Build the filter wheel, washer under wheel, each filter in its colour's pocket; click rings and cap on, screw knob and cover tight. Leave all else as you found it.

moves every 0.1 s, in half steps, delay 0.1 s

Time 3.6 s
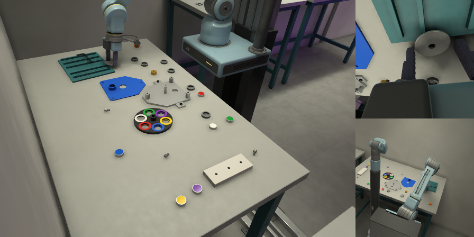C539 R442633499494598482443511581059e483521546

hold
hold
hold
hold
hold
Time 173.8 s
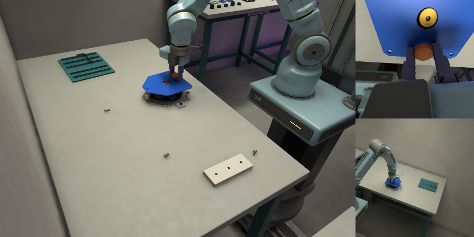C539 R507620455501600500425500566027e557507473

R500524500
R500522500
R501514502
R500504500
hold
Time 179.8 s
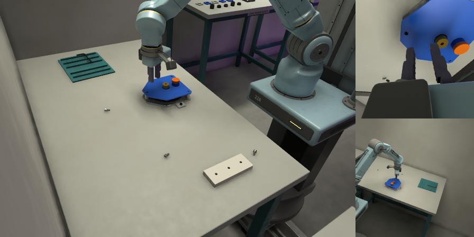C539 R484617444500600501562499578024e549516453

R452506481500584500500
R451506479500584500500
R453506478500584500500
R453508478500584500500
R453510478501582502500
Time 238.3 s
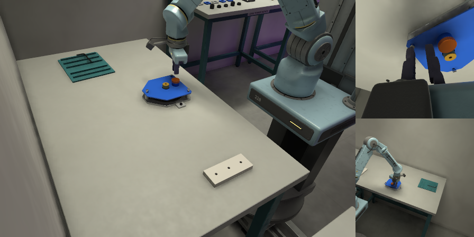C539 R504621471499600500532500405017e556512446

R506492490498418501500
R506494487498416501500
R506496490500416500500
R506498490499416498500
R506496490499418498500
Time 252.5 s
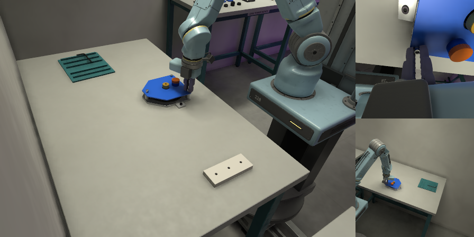C539 R517627447500600500425500566008e556508469

R496502498502618499500
R497502499502618499500
R497502499502618499500
R497502502502618499500
R497502502502620499500e504502467
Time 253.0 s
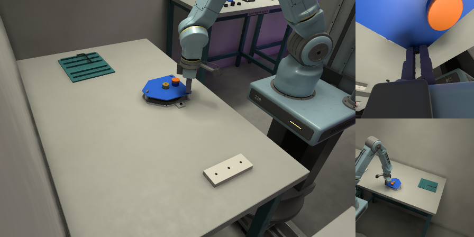C539 R516627447500600500514500599008e558507458

R497502502502618499500
R499502503500616500500
R499502503500616500500
R500502504500618500500
R500502504500618500500
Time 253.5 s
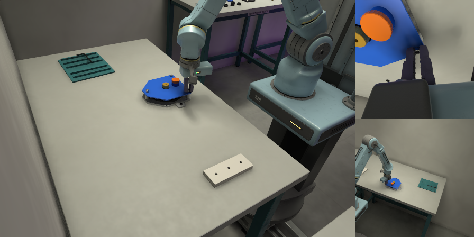C539 R515627447500600499598500520008e560508448

R502502503500618500500
R502502503500618500500
R504502502500618500500
R504502502500618500500e508514454
R504502502502618499500
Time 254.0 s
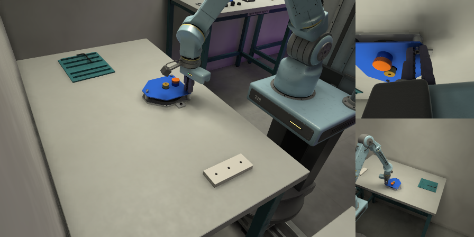C539 R516627449499600499560500420008e562510436

R504502500502608499500
R504502500500596500500
R502500499500566500500
R502500499500530500500
hold
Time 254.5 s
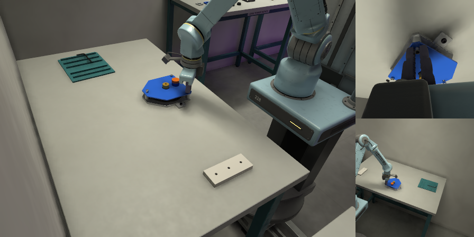C539 R517627449499600499473499404008e564515424

R500500500
R500500500500498500510
R500500500500498500509
hold
hold
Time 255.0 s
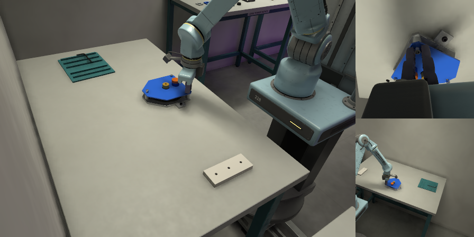C539 R517627449499600499470499405016e565515423

hold
R498500501500476500500e497492518
R498500504500440500500
R496498505500410500500
R493498504500392500500
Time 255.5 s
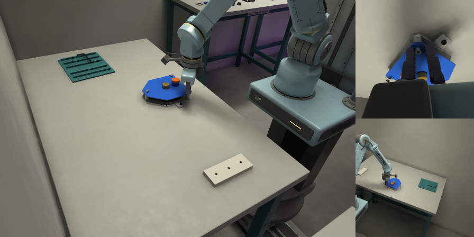C539 R516627449499600500491500400017e564513427

R491498501498384501500
R494498497500384500500
R494498494500382500500
R495500491499382498500e488490551
R496500493499382498500
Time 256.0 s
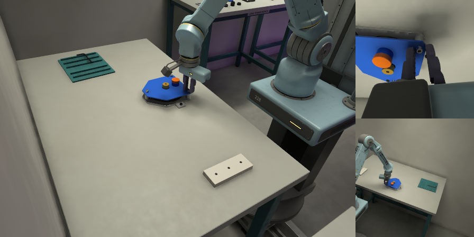C539 R515627449499600500583500444017e561509440

R499500491500382500500
R501500490500382500500
R503500494499384498500
R504500495499382498500
R506500494498382501500
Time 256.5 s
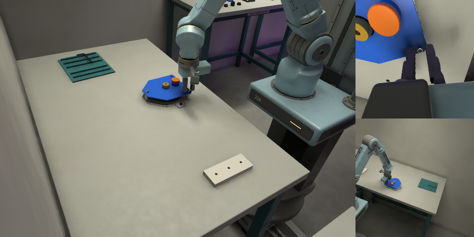C539 R514627447500600500592500540017e559508451

R509500495498382501500
R508500498500384500500
R508500498500382500500
R509500499499380498500
R509500504500382500500
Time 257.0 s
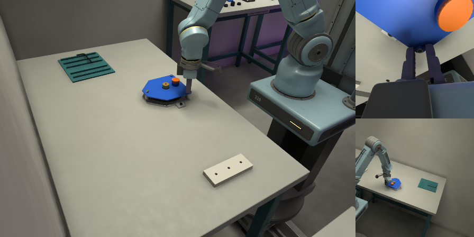C539 R516627446500600500493500600017e558507461

R507500505500382500500
R506500506500384500500e493504548
R504500507497382499500e492506551
R503500510497382499500e495508547
R502500508500382500500e494508545
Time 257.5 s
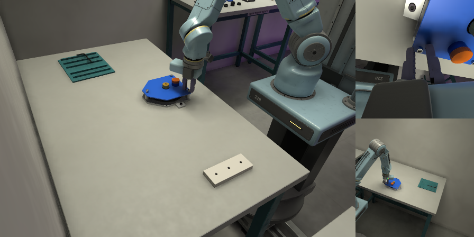C539 R518626447500600501407500538017e556508472

R500500507500384500500
R498500508498386501500
R495500507498390501500
R494500506500392500500
R493500504500396500500
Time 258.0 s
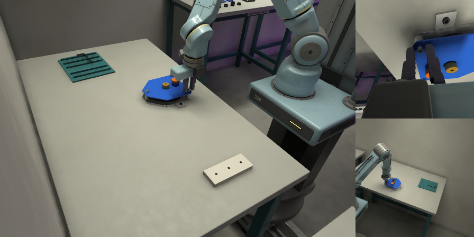C539 R518626449499600500424499435017e554511484

R494502501499404498500
R495502499499422498500
R497502495500460500500
R499502494500488500483
hold
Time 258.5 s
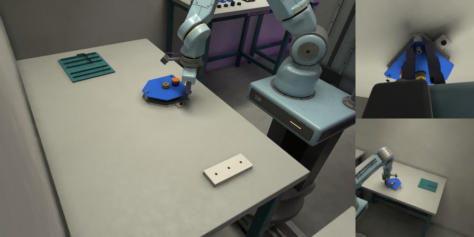C539 R516627449499600500489500401017e552515491

hold
hold
hold
hold
R500500500500514500500
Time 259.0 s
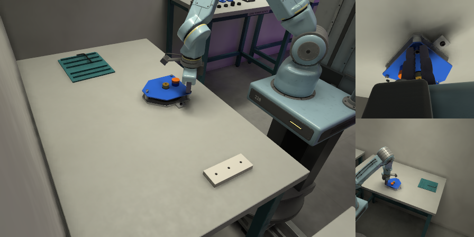C539 R517627449499600500489500401008e551515491

R502500499500548500500
R502500499500580500500
R503500498500598500500
R503500498501606502500e509486467
R503500498503610501500
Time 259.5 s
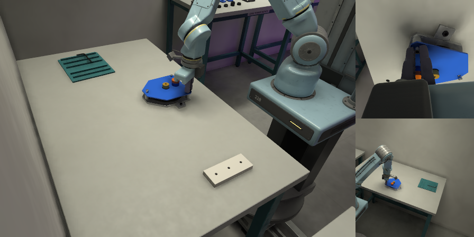C539 R517627449500600500441499419008e553513486

R502500496502612499500
R502500496502616499500
R501502497502616499500
R501502497502616499500
R500502496502618499500
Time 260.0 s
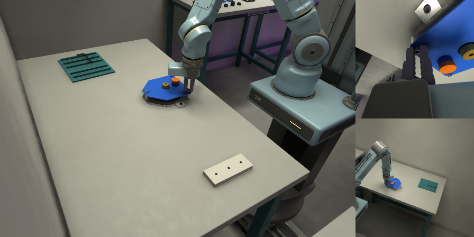C539 R517627448500600500401500513008e555509476

R498502497502618499500
R498502497502620499500
R497502499502620499500
R497502499502618499500
R497502499502618499500
